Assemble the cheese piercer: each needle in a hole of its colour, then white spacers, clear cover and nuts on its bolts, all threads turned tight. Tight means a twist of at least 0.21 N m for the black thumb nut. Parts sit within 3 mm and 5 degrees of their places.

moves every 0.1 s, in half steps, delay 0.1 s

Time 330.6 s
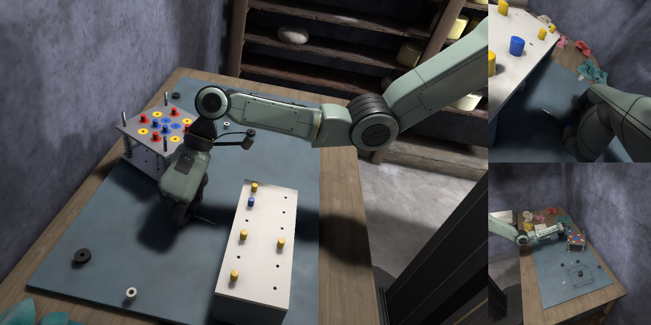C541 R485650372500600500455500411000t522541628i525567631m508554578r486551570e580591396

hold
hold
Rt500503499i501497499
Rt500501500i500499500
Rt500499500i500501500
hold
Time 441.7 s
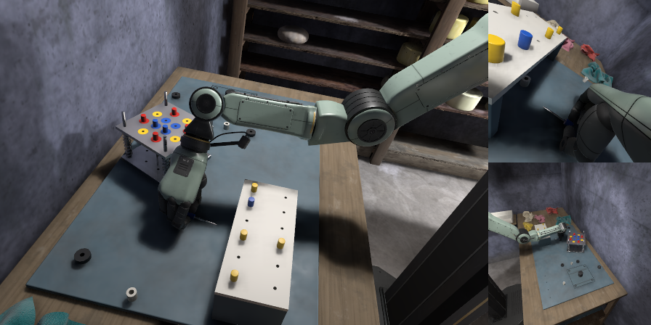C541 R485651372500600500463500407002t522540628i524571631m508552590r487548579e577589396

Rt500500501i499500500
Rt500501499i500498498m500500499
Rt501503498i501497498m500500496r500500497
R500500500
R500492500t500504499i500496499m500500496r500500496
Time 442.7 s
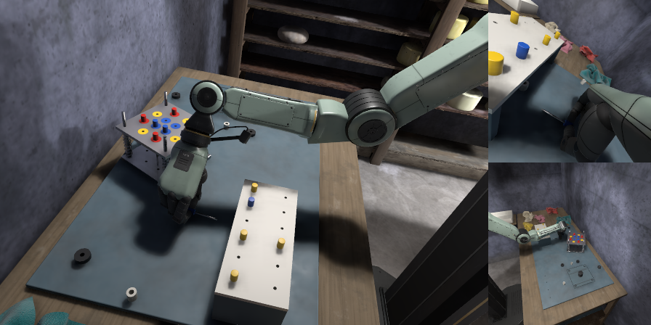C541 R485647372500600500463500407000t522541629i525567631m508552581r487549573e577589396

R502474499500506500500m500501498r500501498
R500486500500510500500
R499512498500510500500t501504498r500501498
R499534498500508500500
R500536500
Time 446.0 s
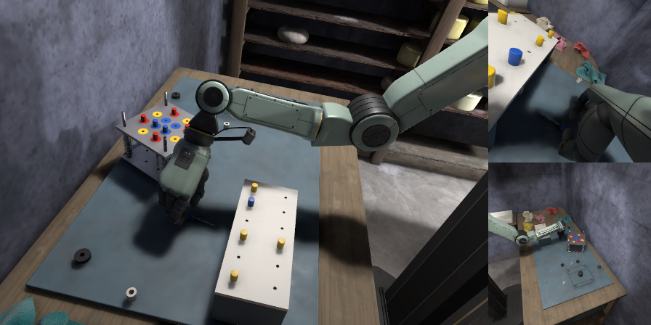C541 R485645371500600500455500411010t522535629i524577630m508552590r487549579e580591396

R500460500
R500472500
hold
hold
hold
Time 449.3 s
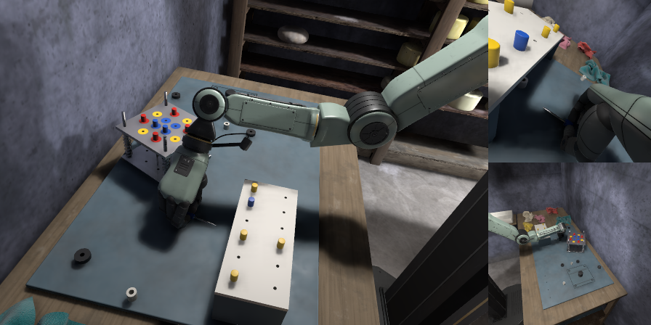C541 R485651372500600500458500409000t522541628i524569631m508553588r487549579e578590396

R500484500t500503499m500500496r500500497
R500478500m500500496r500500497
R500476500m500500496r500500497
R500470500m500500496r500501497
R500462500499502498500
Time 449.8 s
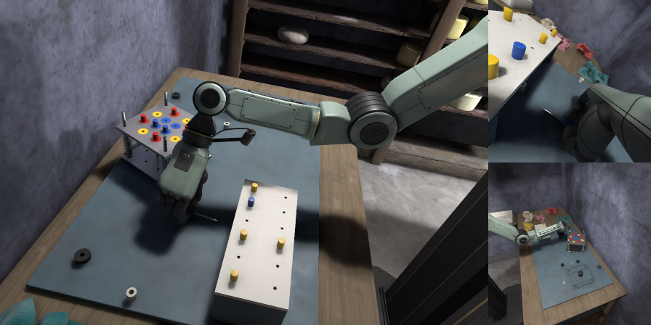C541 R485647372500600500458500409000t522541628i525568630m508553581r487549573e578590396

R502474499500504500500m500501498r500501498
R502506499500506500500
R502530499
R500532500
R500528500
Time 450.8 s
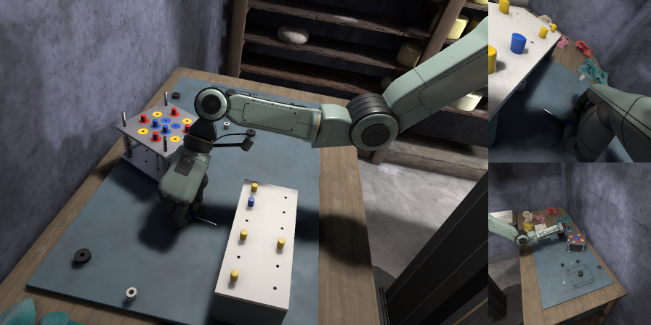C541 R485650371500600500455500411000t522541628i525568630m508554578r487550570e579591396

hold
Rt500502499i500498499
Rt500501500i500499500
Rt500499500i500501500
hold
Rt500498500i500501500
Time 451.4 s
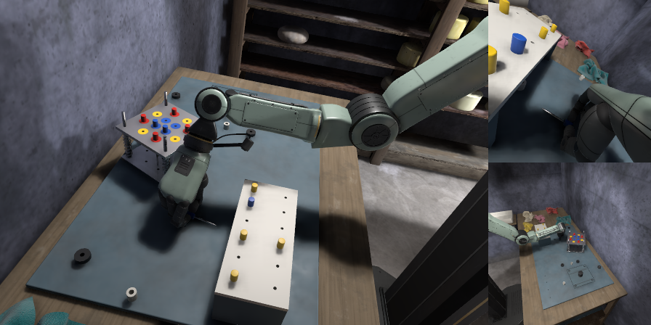C541 R485651371500600500455500411002t522541628i525569631m508554578r487550570e580591396

Ri500502500
Rt500495500i499506500m500500502r500500502
Ri499507500m500499506r500499505
Rt500497500m500499508r500499506
Rm500500507r500499506
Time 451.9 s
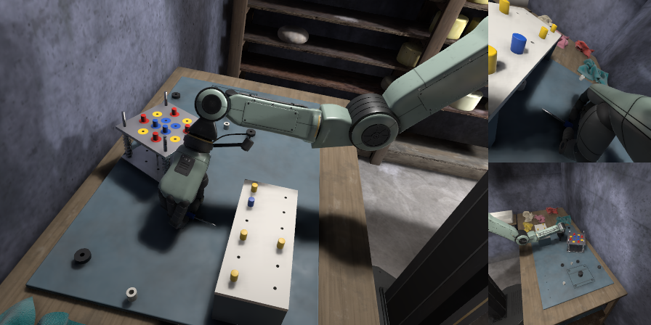C541 R485650371500600500455500411009t522536628i524576631m508553582r487549574e580591396

Rm500500505r500499504
Rr500500503
hold
Rr500500501
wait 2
R500492500m500500501
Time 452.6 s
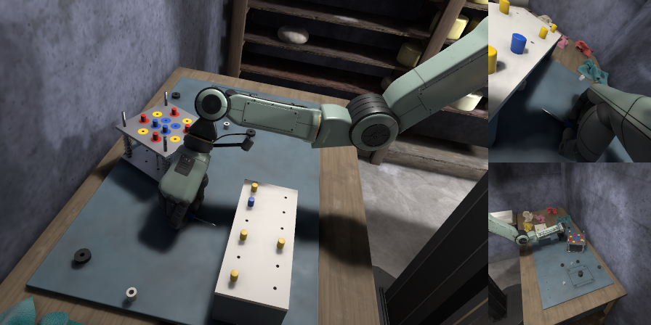C541 R485650371500600500455500411010t522535628i524577631m508552589r487548580e580591396

R500478500
R500464500
R500454500
R500454500
R500460500
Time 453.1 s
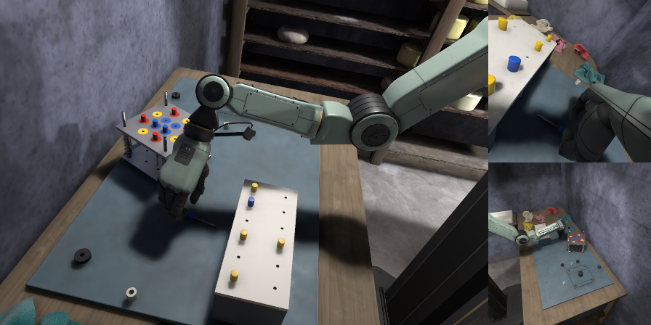C541 R485642371500600500455500411010t522535628i524577631m508552590r487548580e579591396

R500472500
hold
hold
hold
hold
R500514500500498500500t500499500i499501500
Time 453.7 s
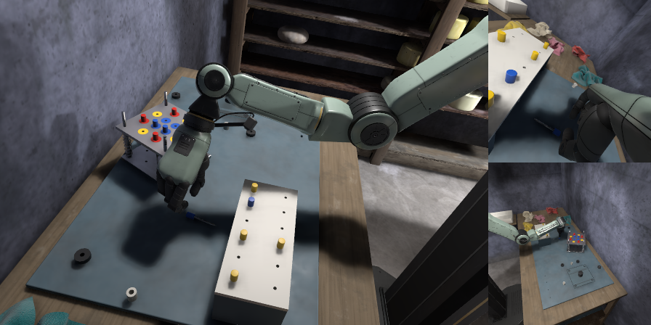C541 R485637371500600500455500411010t522535628i524577631m508552590r487548580e579591396

R500530500500496500500
R498540501500492500500i500501500
R498542501500492500500
R500538500
R500532500
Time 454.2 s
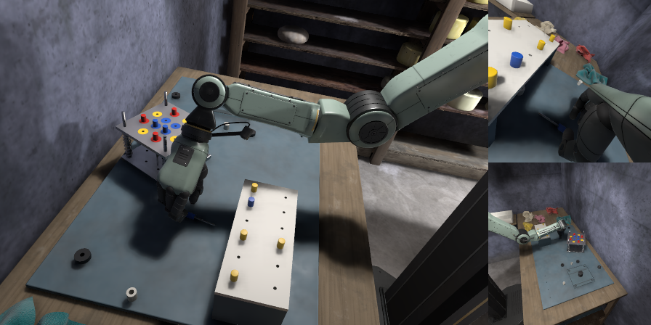C541 R485645372501600500460500408011t522535628i523578631m508552590r487548580e578590396

R500524500
R500516500
hold
R500502500
hold
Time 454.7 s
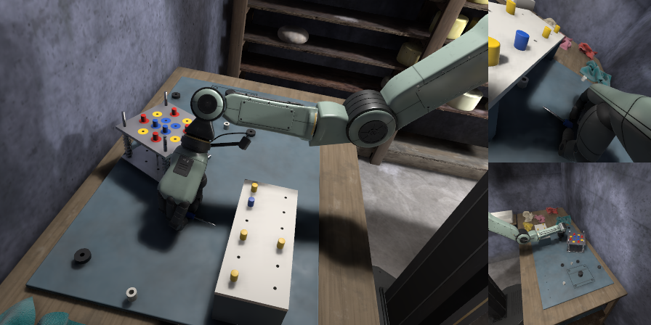C541 R485651372501600500460500408011t522535628i523578631m508552590r487548580e577589396

hold
Rt500501501i500498500
Rt500504500i500495500
hold
Rt501504500i501495500
Ri501495500
Rt500502500i501495500
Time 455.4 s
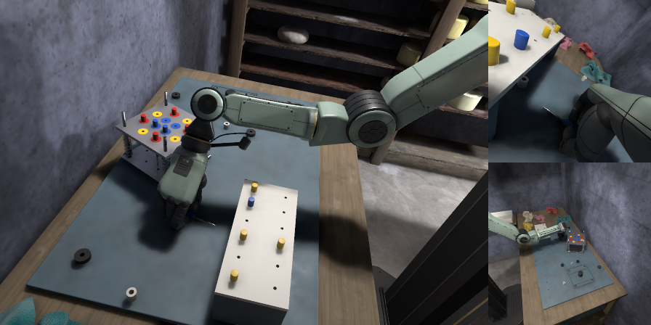C541 R485651372500600500460500408005t522539629i524573631m508552590r487548580e577590396

Rt500502500i501495500
Rt500503500i500498500
Rt500500499i500499499m500500499
Rt500502498i500497498m500500496r500500497
R500500500r500500496
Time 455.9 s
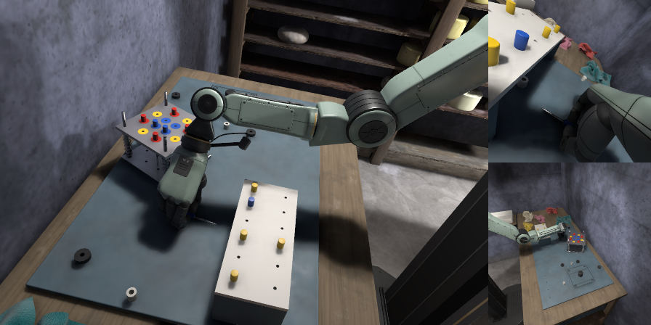C541 R485651371500600500460500408001t522541629i525568631m508552590r487548580e577590396

R500490500t500504498i500496498m500500496
R500480500m500500496r500500497
R500474500t501504499m500500496r500500497
R500472500m500500496r500500497
R500466500500502500500m500500496r500501497
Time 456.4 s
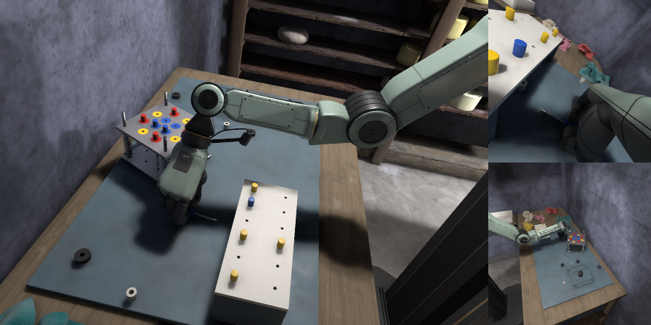C541 R485647372500600500460500408000t522541628i525567630m508553583r487549574e578590396

R502464499500504500500
R502490499500506500500t500503499m500501498r500501498
R502520499500508500500
R502534499r500501498
R500532500500502500500
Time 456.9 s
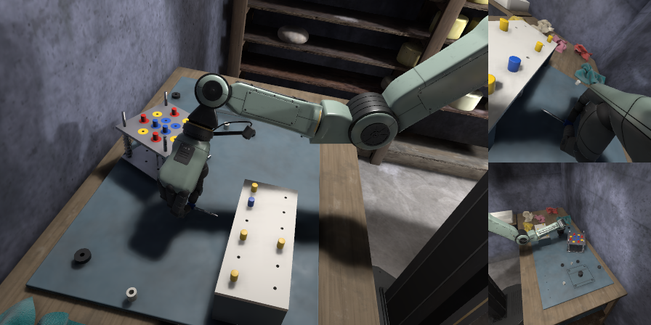C541 R485644371500600500456500410000t522541628i525567630m508554578r487550571e579591396

R500526500
R501522502
R501514502
R500504500
hold
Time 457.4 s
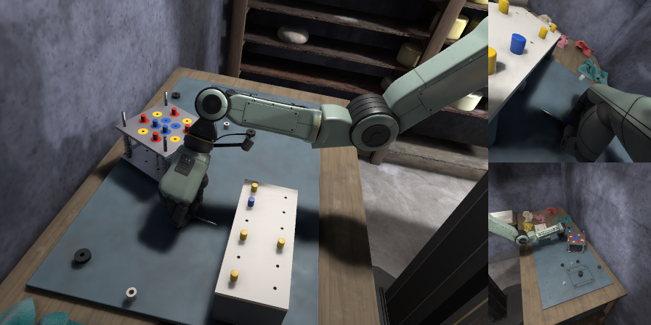C541 R485651371500600500455500411000t522541628i525567630m508554578r487551569e580591396

hold
Rt500502499
Rt500501500i500499500
Rt500499500i500501500
hold
Rt500499500i500501500
Rt500499500i500501500
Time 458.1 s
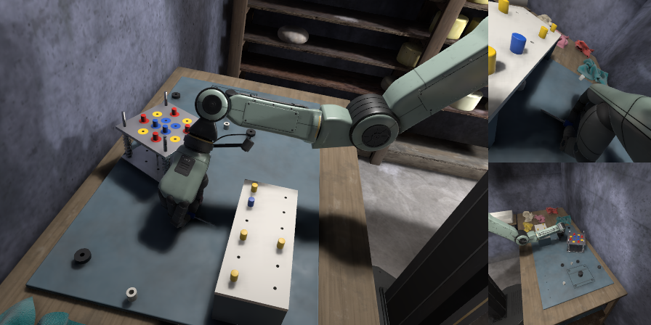C541 R485651371500600500455500411002t522540629i524569631m508554578r487551569e580591396

Rt500497500i499503500
Rt500494500i499508499m500499503r500499503
Rt500496500i499507500m500499506r500499506
Rt500499500m500499508r500499507
Rm499500507r500499506
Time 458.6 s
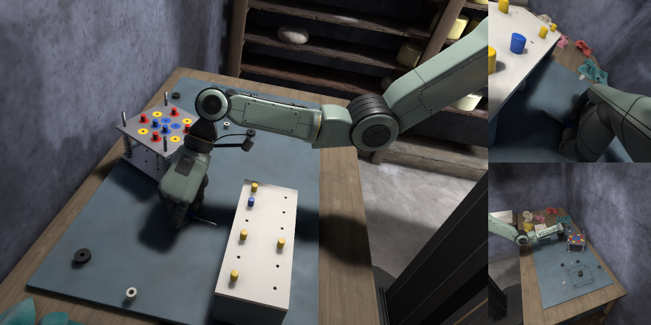C541 R485651371500600500455500411010t522535628i524576630m508553581r487550572e580591396

Rm499500505r500499504
Rr500499503
hold
Rr500500501
Rm500500501
R500496500
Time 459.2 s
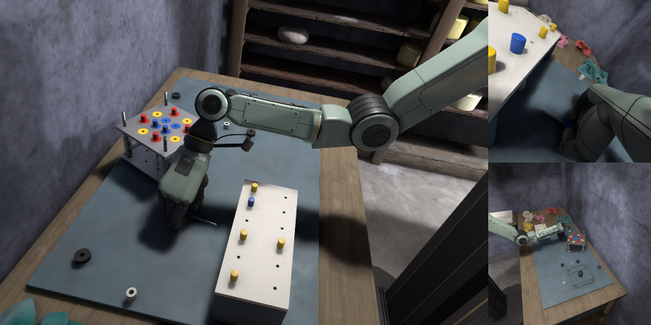C541 R485651371500600500455500411010t522536628i523577631m508552589r487548580e580591396

R500484500
R500472500
R500460500
R500452500
R500456500
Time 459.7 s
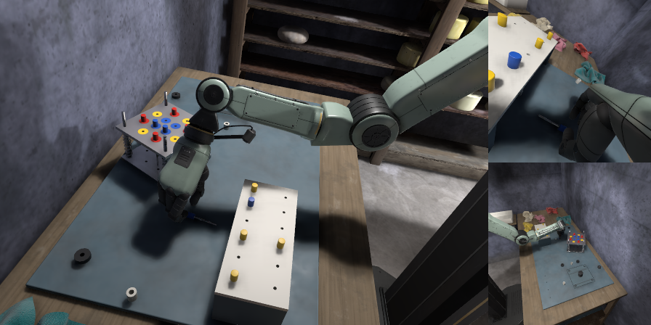C541 R485643371500600500455500411010t522536628i523577631m508552589r487548580e580591396

R500466500
R500480500
hold
hold
hold
R501516502500496500500t500499500i500501499
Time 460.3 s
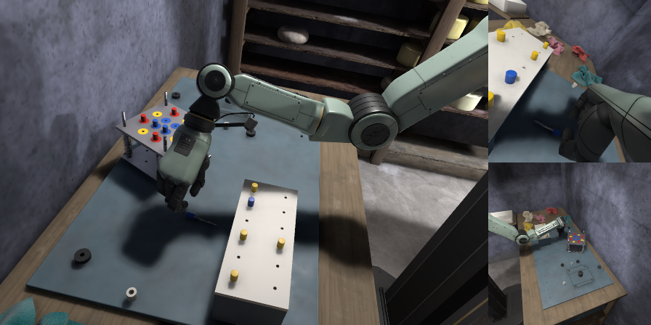C541 R485637371500600500455500411010t522536628i523577631m508552589r487548580e579591396

R501532502500492500500
R498540501499490498500i500501500
R498540501500490500500
R500538500
R500532500
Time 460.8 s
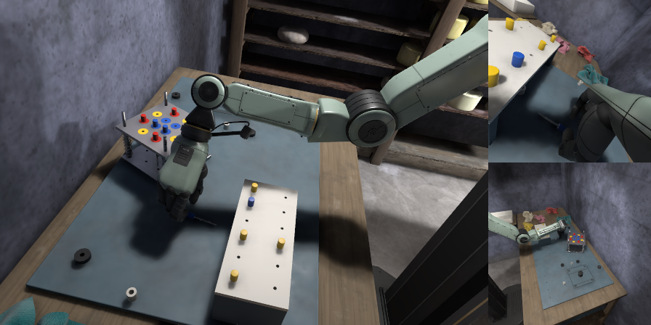C541 R485645372501600500461500408011t522535628i523578630m508552590r487548580e577589396

R500524500
R500516500
R500508500
hold
hold
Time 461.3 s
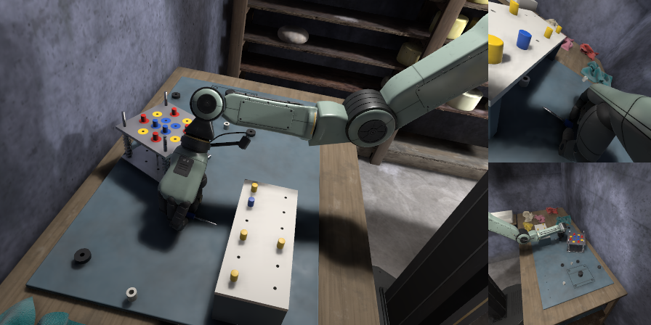C541 R485651372500600500462500408011t522535628i523578631m508552590r487548580e577589396

Rt500501500i500498500
Rt500505500i500495500
hold
Ri500495500
Ri500495500
Ri500495500
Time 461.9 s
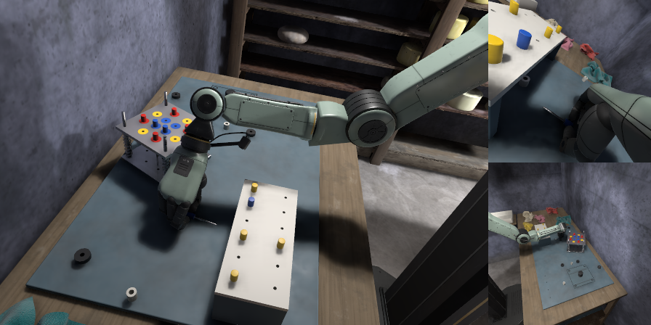C541 R485651372500600500462500408003t522540628i524573631m508552590r487548580e577589396

Rt500501500i501495500
Rt501503500i501495500
Rt500501500i500499499
Rt500501499i500498498m500500499r500500499
Rt500503498i500497497m500500496r500500496
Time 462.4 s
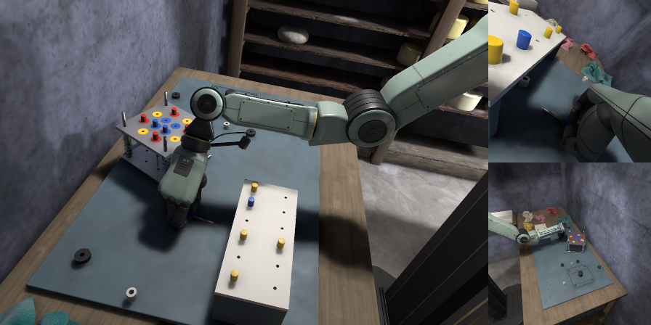C541 R485651372500600500462500408001t522541629i524569631m508552590r487548580e577589396

R500492500
R500482500i501496499m500500496r500500496
R500478500t501503499m500500496r500500497
R500478500m500500496r500500497
R500472500t501504499m500500496r500500497
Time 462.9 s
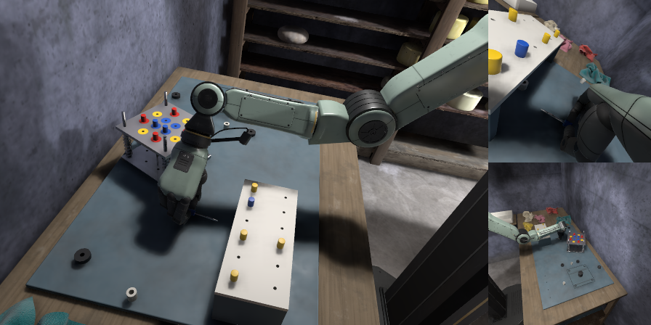C541 R485647372500600500462500408000t522541628i525567631m508552583r487548574e577589396

R500466500499502498500
R500474500499506498500m500501497r500501498
R502488499500510500500
R502512499500508500500
R502532499500506500500i500496498m500500499r500502499
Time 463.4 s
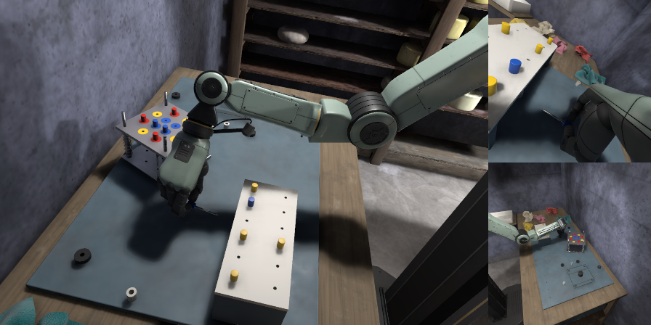C541 R485642372500600500457500410000t522541628i525567631m508553579r487549571e578590396

R500536500500504500500
R500526500
R500520500
R500518500
R500510500
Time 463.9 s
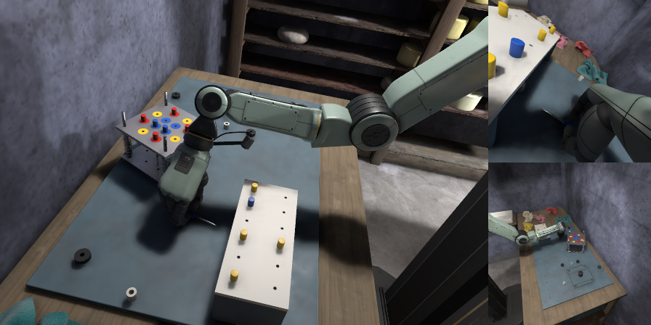C541 R485650371501600500455500411000t522541628i525567631m508553578r487551570e580591396

hold
R500500500
hold
Rt500503499i500497499
Rt500501500i500499500
Rt500499500i500501500
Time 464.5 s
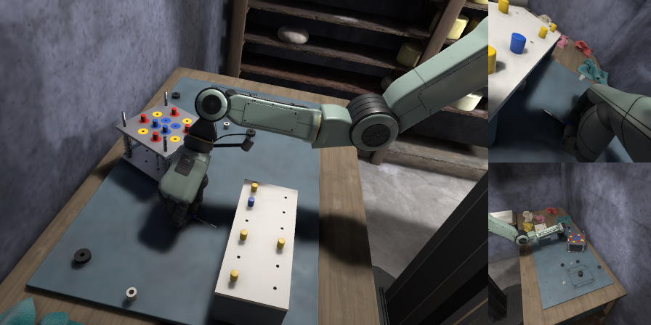C541 R485651371500600500455500411000t522541628i524567631m508553578r487551570e580591396

hold
Rt500499500
Rt500499500i500501500
Rt500497500i499503500
Rt500493500i499509499m500499503r500499503
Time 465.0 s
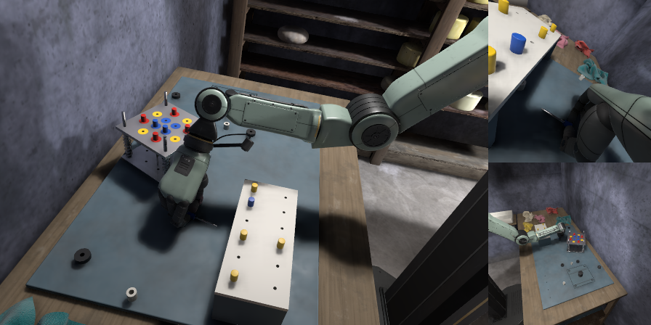C541 R485651371500600500455500411002t522540628i524569631m508553578r487551570e580591396

Rt500495500m500500507r500498506
Rt500498500m500499508r500498507
Rt500501500i500501500m500500507r500499506
hold
Rm500500503r500500502
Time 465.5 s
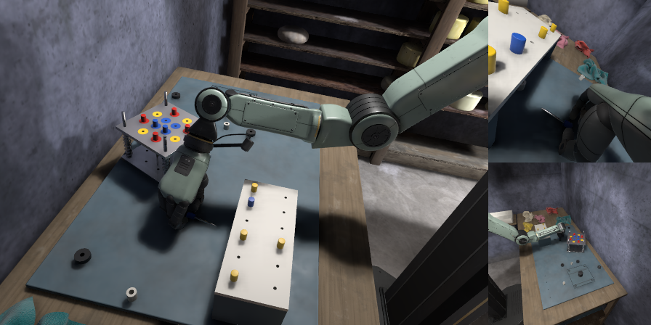C541 R485651371500600500455500411010t522535628i523577630m508552587r487549578e580591396

Rm500500502
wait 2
R500496500
R500484500
R500472500
R500460500
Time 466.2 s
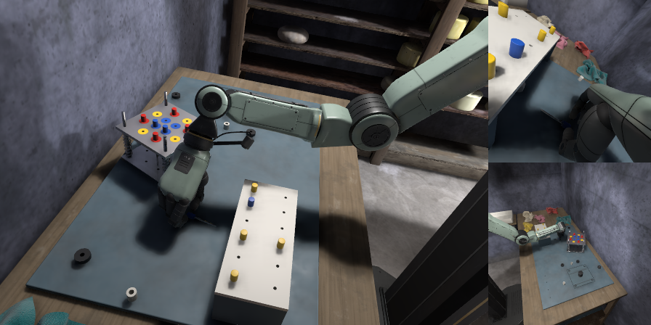C541 R485648371500600500455500411010t522536628i524577630m508552590r487549579e580591396

R500452500
R500456500
R500466500
R500480500
hold
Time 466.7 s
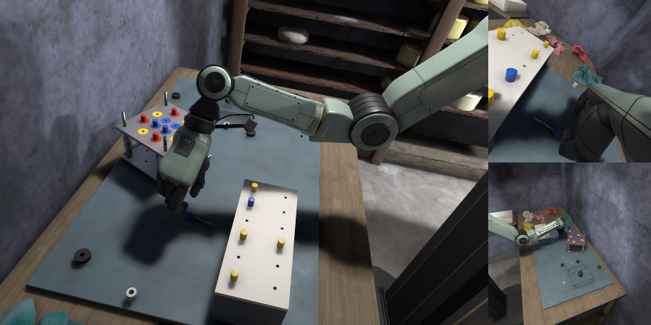C541 R485637371500600500455500411010t522536628i524577630m508552590r487549579e579591396

hold
hold
R500516500500498500500t501499500i500501500
R500532500500494500500
R502540499500492500500t500499500
R500540500500492500500
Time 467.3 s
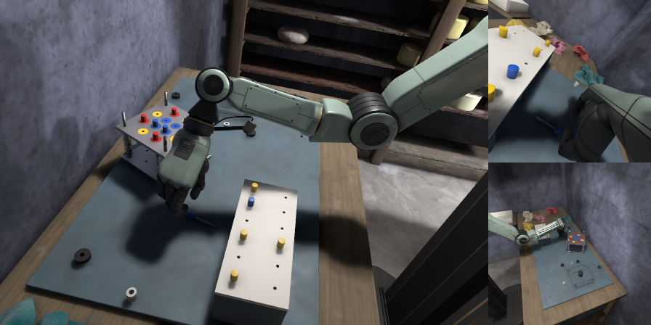C541 R485641371500600500457500410011t523535628i524578630m508552590r487549579e579590396

R500538500
R500532500
R500524500
R500516500
R500508500
